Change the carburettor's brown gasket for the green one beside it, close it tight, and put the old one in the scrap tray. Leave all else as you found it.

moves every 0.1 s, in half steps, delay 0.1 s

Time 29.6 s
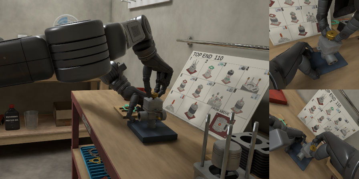C513 R518551445500600500574501567019t515529624i523563625m505564624r490542556l478542551e476513354 L514579455521581446406501466048t514499614i515416616m506456574r490460567l479461559e427538531

R511462489502502499500 L496498501i498499501
R529458472500514500500t501519494i499491497m500492497r500501499 L494474502
R547460453500524500500t500515496i499493498m501494498 L497446502511500504500
R559468442500532500500 L499424498525500509500t502493501i501501499e527438482
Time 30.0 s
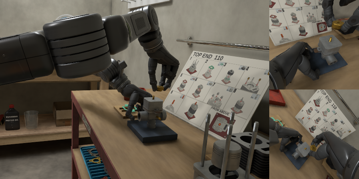C513 R524542440500600500578500562019t514529624i524563625m506564625r490543556l478542551e475509353 L514574456519583448406500466050t512500614i514414617m506456574r490460567l479461559e427535531

R565476434500534500500 L499424496533500513500t503491501e537426469
R568480432500536500500 L498430494535500513500t503492501
R568480434500534500500 L499438496535500513500
R568480437499534498500 L499440496537500512500
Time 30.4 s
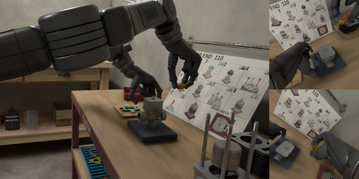C513 R537539428499600500590501543020t513529624i524563625m507565625r490543555l478542551e475507351 L513561456512594467406500465041t515491615i515416616m506456574r490460567l479461559e433524526

R569478436499536498500t503515495 L503442488537500512500
R567478436500536497500t503517495i499492498m499492497 L507446477535500513500
R559480442500530497500t504519494i499491497m499491496 L512458460530500512500
R546486454500524500500t503521493i498490497m499490496 L515478448521500507500e538468425
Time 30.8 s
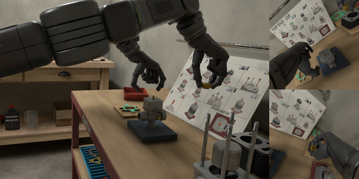C513 R552534415500600500598500518019t514530624i524563625m506565625r490543555l478542551e474506354 L514550454503600492406500465040t515491615i515416616m506456574r490460567l479461559e441512515

R528492474500516500500t503522493i498489497m500489496 L515492451512500503500e529482440
R510496490499506498500t503520494i498491497m500491497 L511500466e519494460
R499498498t503515496i499493498m500493498 L506504478
Rm499492497 L501500489
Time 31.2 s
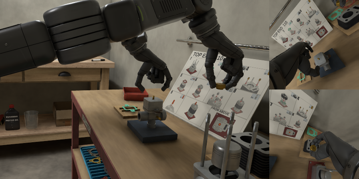C513 R558533410500600500600500509019t514530624i523563625m507565625r490543555l478542551e474505358 L518549445500600500406500465040t515491615i515416616m506456574r490460567l479461559e447507502

L498500494
hold
hold
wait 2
L498498501
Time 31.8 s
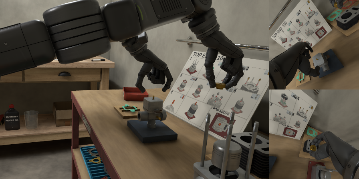C513 R558533410500600500600500509019t515529624i524563625m506565625r490543555l478542551e474505358 L518549444500600500406500465040t515491615i515416616m506456574r490460567l479461559e448507500

R496498501 L500500503
hold
R496496501 L497498502
hold
hold
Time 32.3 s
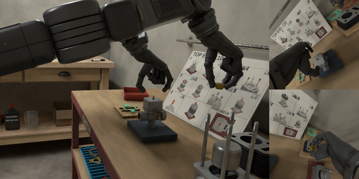C513 R558533410500600500600500509019t515529624i524563625m506565625r490543555l478542551e474505358 L518549445500600500406500465040t515491615i515416616m506456574r490460567l479461559e448507501

L499512498
L500526497
L499536498
L499536498500498500500
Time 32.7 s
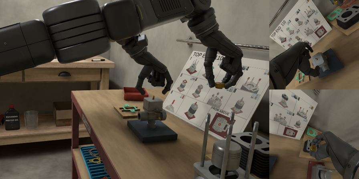C513 R557533410500600500600500509019t515529624i524563625m506565625r490543555l478542551e474505358 L518552444500600500406500465040t515491615i515416616m506456574r490460567l479461559e448509501

R497498500 L497532500
L497526500
L497514500
hold
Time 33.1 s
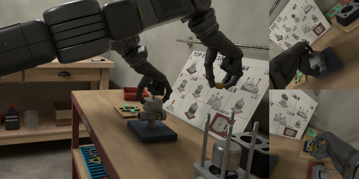C513 R558533410500600500600500509019t515529624i524563625m506565625r490543555l478542551e474505358 L518559444500600500407500464040t515491615i515416616m506456574r490460567l479461559e449512501

hold
Lt500497496i501503496
Lt500495493i501505493
L498502497t501495493i501505493
Lt501496495i501505495
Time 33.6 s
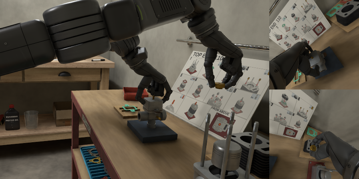C513 R557533410500600500600500509019t515529624i524563625m506565625r490543555l478542551e474505358 L518560445500600500407500464035t515488612i515419612m506456573r490460567l479461559e449513501

Lt501500500i500501499
Lt499498501i500503500r500499499
Lt499494501i500507499m500500498r500500497l500500498
Lt500491499i501509498m500500497
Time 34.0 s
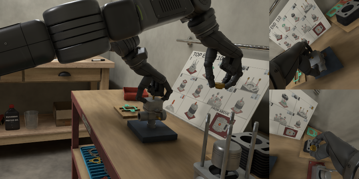C513 R557533410500600500600500509019t515529624i524563625m506565625r490543555l478542551e474505358 L518560445500600500407500464032t516486609i516421609m506456573r490460566l479461559e449513501

Lr500500497l501500497
Lm500500497r500500497
Lm500500497r500500497l501499498
Lm500500497r500500497l500500498
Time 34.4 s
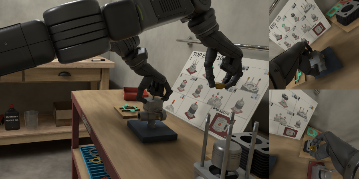C513 R557533410500600500600500509019t515529624i524563625m506565625r490543555l478542551e474505358 L518560444500600500407500464031t515484609i516422608m506456570r490460563l479461556e449513501

Lm500500497r500500497l500500498
L497498500
L497490500m500500497r500499497l500499498
L497478500
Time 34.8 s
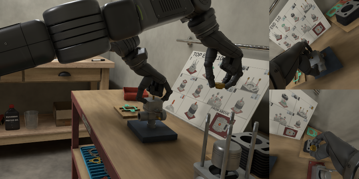C513 R557533410500600500600500509019t515529624i524563625m506565625r490543555l478542551e474505358 L518560444500600500407500464031t515484609i516422608m506456566r490461560l479460554e449513501

L499454498e497474492
Rt501515495 L498436497m500499499r500499499l500499499
L502430486
L508436468
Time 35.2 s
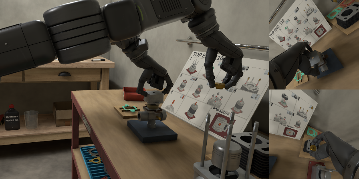C513 R558533410500600500600500509019t515529624i524563625m506565625r490543555l478542551e474505358 L518552444500600500407500464031t515484609i516422608m506456564r490459557l478459552e448508500

L521462438r499499499
L530492411
L534526403e530514401
L530550411r500498499l500500499e524526410
